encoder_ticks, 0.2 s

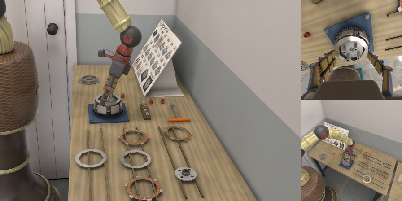R joints 21 32 29 81 -2 58 -10, 520 -198 906, -33 10 -94, -18 -98 -4, 101. Torso joints 279. Base. Camera 556 -1539 1544, 10 89 -44, 99 -8 6
2291,2412,2380,2974,2027,2704,1932,101,279,0,0,2048

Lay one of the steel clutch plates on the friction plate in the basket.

2291,2411,2381,2975,2028,2702,1932,98,279,0,0,2048
